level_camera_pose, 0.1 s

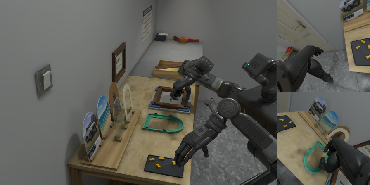R 232 623 1206, -1 100 2, -100 -1 -6, 8, tips 18 29 106, 18 62 107, 6 43 73, -10 40 65, -21 39 58. L 211 612 746, 0 100 0, 96 0 27, 96, tips 15 12 123, 21 -106 124, 4 -106 125, -13 -107 122, -28 -104 102. Base. Camera 804, 1 43 90, 100 -3 0
R558656552499600502400499494008t500500500i500500500m500500500r500500500l500500500 L553653436500600500596500527096t500500500i500500500m500500500r500500500l500500500 B500500500

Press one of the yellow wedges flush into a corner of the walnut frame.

R559656534499600501400499491012t500499500i499504500r500500502l500499501
